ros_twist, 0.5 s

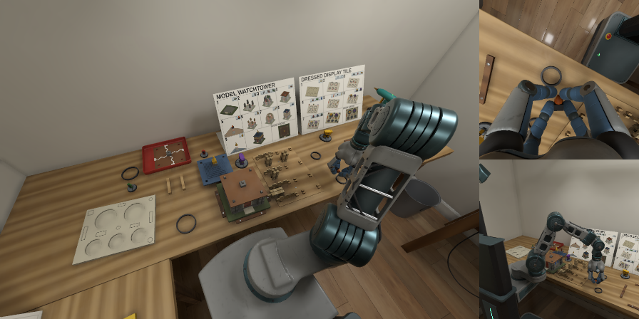R 234 -477 63, 0 0 -100, 42 91 0, 21, tips 0 -18 155, 14 0 154, 0 22 157, -24 0 157. Base. Camera 8 128 705, 57 -30 -76, -46 -89 0

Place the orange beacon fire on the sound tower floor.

twist: {linear: {x: 0.018, y: -0.043, z: 0.026}, angular: {x: 0.00, y: 0.00, z: 0.18}}
gripper: {position: 0.007}
thumb: {thumb_x: 0.000, thumb_y: 0.000, thumb_z: 0.000}
index: {index_x: 0.000, index_y: 0.000, index_z: 0.000}
middle: {middle_x: 0.000, middle_y: 0.000, middle_z: 0.000}
ring: {ring_x: 0.000, ring_y: 0.000, ring_z: 0.000}
cmd_vel: {linear: {x: 0.000, y: 0.000}, angular: {z: 0.000}}
